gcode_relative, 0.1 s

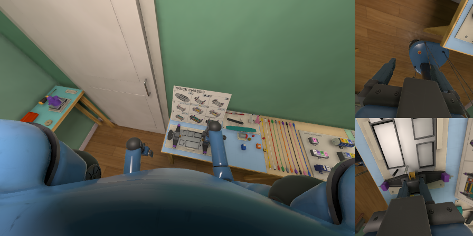R 414 -175 876, 0 0 -100, 100 -8 0, 29. L 255 250 904, 0 0 -100, 0 -100 0, 94. Base. Camera 96 7 1727, 49 5 -87, 11 -99 0

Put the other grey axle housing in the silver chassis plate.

T1 G91 G1 X0.1 Y0.0 Z-1.6 A0.0 B0.0 C-0.3 S0.0
